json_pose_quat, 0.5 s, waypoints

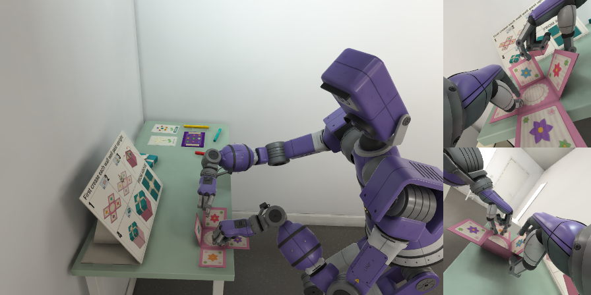R 565 -63 879, 5 49 -87, 8 87 49, 37, tips 15 11 112, 15 82 113, 6 44 74, -10 40 66. L 527 31 840, 45 -1 -89, -89 -13 -44, 0, tips 15 -37 124, 16 -59 125, 6 -44 74, -10 -40 66. Base. Camera 563 798 1653, -3 -87 -50, -100 1 5
{"right": {"position": [0.565, -0.063, 0.879], "rotation": [0.014, 0.045, 0.966, 0.256], "gripper": 0.037, "thumb": [0.015, 0.011, 0.112], "index": [0.015, 0.082, 0.113], "middle": [0.006, 0.044, 0.074], "ring": [-0.010, 0.040, 0.066]}, "left": {"position": [0.527, 0.031, 0.840], "rotation": [0.147, -0.730, 0.644, -0.176], "gripper": 0.000, "thumb": [0.015, -0.037, 0.124], "index": [0.016, -0.059, 0.125], "middle": [0.006, -0.044, 0.074], "ring": [-0.010, -0.040, 0.066]}, "base": [0.000, 0.000, 0.000]}

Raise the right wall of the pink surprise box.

{"right": {"position": [0.563, -0.018, 0.898], "rotation": [0.030, 0.130, 0.957, 0.257], "thumb": [0.015, 0.012, 0.112], "index": [0.016, 0.082, 0.113], "ring": [-0.010, 0.040, 0.067]}, "left": {"position": [0.527, 0.034, 0.837], "rotation": [0.077, -0.705, 0.659, -0.251], "gripper": 0.006, "thumb": [0.014, -0.030, 0.126]}}
